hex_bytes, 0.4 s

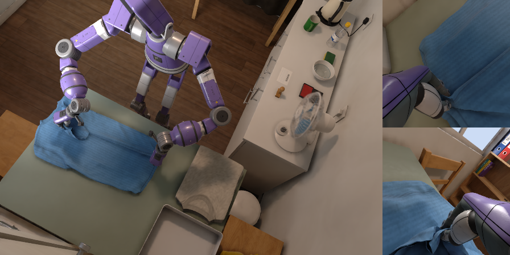R -407 1567 645, -2 100 -1, -99 -2 -13, 0, tips 14 41 124, 21 51 126, 2 48 125, -13 47 121. L 82 1592 514, 17 91 37, 40 -40 82, 0, tips 15 -48 121, 22 -58 126, 4 -55 125, -12 -49 121. Base. Camera 2426, 15 91 40, 99 -16 0

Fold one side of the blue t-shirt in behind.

857887859A4C8098BAFFF800800800800800800800800800800800800800800800800800800FFF800800800800800800800800800800800800800800800
